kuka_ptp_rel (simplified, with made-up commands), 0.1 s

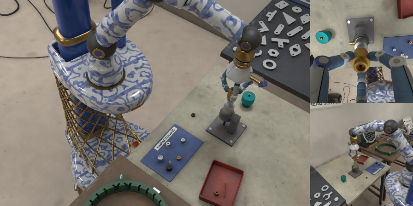R joints -44 30 -17 83 9 69 136, 486 275 219, -1 0 -100, -34 -94 0, 30, tips 0 -24 146, 19 11 146, -20 12 146. Torso joints 499. Base. Camera 983 -475 1213, -49 39 -78, 60 80 2

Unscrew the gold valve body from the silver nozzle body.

PTP_REL {A1 1.65, A2 -0.49, A3 2.40, A4 0.49, A5 -1.15, A6 -0.66, A7 -10.74}
GRIP(15.3)
